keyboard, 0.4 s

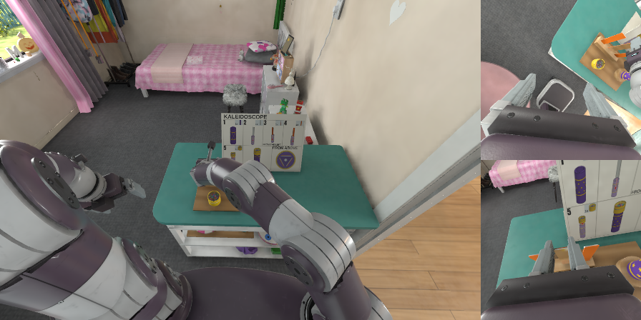R -118 632 570, 2 59 81, 100 0 -3, 29. L -337 495 290, 4 95 30, 90 -16 40, 94. Base. Camera 1554, 0 74 67, 100 0 0

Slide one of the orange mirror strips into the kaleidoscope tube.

R> d13 r92 s15 x10
